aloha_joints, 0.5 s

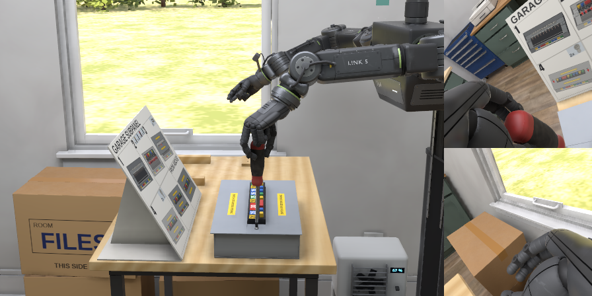R joints 54 87 -69 123 28 -58 156, 519 -400 191, 72 34 -60, 26 -94 -22, 18, tips 13 24 104, 20 54 105, 5 55 105, -8 34 56, -18 33 50. L joints 115 66 -120 81 82 -51 30, 602 453 243, 1 2 -100, -98 -19 -1, 21, tips 14 -22 104, 21 -59 105, 6 -53 105, -8 -36 47, -18 -35 43. Torso joints 751. Base. Camera 861 1698 619, -14 -95 -27, -99 15 -1
[2.005, 1.149, -2.090, 1.421, 1.433, -0.892, 0.530, 0.26, 0.014, -0.022, 0.104, 0.021, -0.059, 0.105, 0.006, -0.053, 0.105, -0.008, -0.036, 0.047, -0.018, -0.035, 0.043, 0.948, 1.516, -1.211, 2.145, 0.483, -1.019, 2.722, 0.22, 0.013, 0.024, 0.104, 0.020, 0.054, 0.105, 0.005, 0.055, 0.105, -0.008, 0.034, 0.056, -0.018, 0.033, 0.050, 0.751, 0.000, 0.000, 0.000]

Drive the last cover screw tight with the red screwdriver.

[1.914, 1.146, -1.988, 1.283, 1.748, -0.865, -0.040, 0.07, 0.016, -0.042, 0.098, 0.018, -0.043, 0.101, 0.006, -0.048, 0.103, -0.009, -0.036, 0.047, -0.017, -0.034, 0.043, 0.949, 1.514, -1.211, 2.144, 0.484, -1.020, 2.721, 0.22, 0.013, 0.024, 0.104, 0.020, 0.054, 0.105, 0.005, 0.055, 0.105, -0.008, 0.034, 0.056, -0.018, 0.033, 0.050, 0.750, 0.000, 0.000, 0.000]
